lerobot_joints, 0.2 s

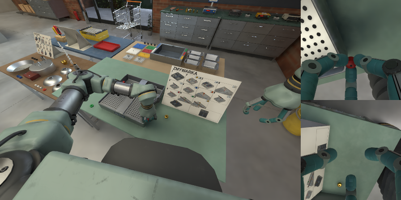R joints 111 70 -102 114 -119 116 35, 411 -383 286, 0 0 -100, -87 50 0, 48, tips 0 -32 147, 28 16 147, -28 16 147. L joints 76 29 -96 119 -139 102 -35, 391 88 93, 0 0 -100, -7 -100 0, 9, tips 0 13 146, 11 -6 146, -10 -6 146. Torso joints 474. Base. Camera 101 13 654, 62 13 -78, 20 -98 0
{"right_j1.pos": 111.0, "right_j2.pos": 70.1, "right_j3.pos": -101.8, "right_j4.pos": 113.8, "right_j5.pos": -118.8, "right_j6.pos": 115.5, "right_j7.pos": 34.7, "right_grip.pos": 34, "right_thumb_x.pos": 0.0, "right_thumb_y.pos": -31.9, "right_thumb_z.pos": 146.8, "right_index_x.pos": 28.0, "right_index_y.pos": 15.7, "right_index_z.pos": 147.1, "right_middle_x.pos": -27.7, "right_middle_y.pos": 16.1, "right_middle_z.pos": 146.9, "left_j1.pos": 75.7, "left_j2.pos": 29.0, "left_j3.pos": -95.8, "left_j4.pos": 118.7, "left_j5.pos": -139.1, "left_j6.pos": 102.1, "left_j7.pos": -34.8, "left_grip.pos": 7, "left_thumb_x.pos": 0.0, "left_thumb_y.pos": 13.3, "left_thumb_z.pos": 145.6, "left_index_x.pos": 11.2, "left_index_y.pos": -6.3, "left_index_z.pos": 145.6, "left_middle_x.pos": -10.4, "left_middle_y.pos": -5.6, "left_middle_z.pos": 145.7, "t1.pos": 474.1, "forward.pos": 0.0, "left.pos": 0.0, "turn_left.pos": 0.0}

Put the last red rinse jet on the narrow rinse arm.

{"right_j1.pos": 111.0, "right_j2.pos": 70.1, "right_j3.pos": -101.8, "right_j4.pos": 113.7, "right_j5.pos": -118.8, "right_j6.pos": 115.5, "right_j7.pos": 34.7, "right_grip.pos": 34, "right_thumb_x.pos": 0.0, "right_thumb_y.pos": -32.3, "right_thumb_z.pos": 146.7, "right_index_x.pos": 28.1, "right_index_y.pos": 15.8, "right_index_z.pos": 147.0, "right_middle_x.pos": -28.5, "right_middle_y.pos": 15.5, "right_middle_z.pos": 146.8, "left_j1.pos": 78.1, "left_j2.pos": 36.3, "left_j3.pos": -91.3, "left_j4.pos": 114.0, "left_j5.pos": -134.8, "left_j6.pos": 103.9, "left_j7.pos": -31.7, "left_grip.pos": 0, "left_thumb_x.pos": 0.0, "left_thumb_y.pos": 2.7, "left_thumb_z.pos": 140.5, "left_index_x.pos": -1.8, "left_index_y.pos": 0.9, "left_index_z.pos": 137.7, "left_middle_x.pos": 2.8, "left_middle_y.pos": 1.6, "left_middle_z.pos": 137.9, "t1.pos": 474.1, "forward.pos": 0.1, "left.pos": 0.1, "turn_left.pos": 0.0}
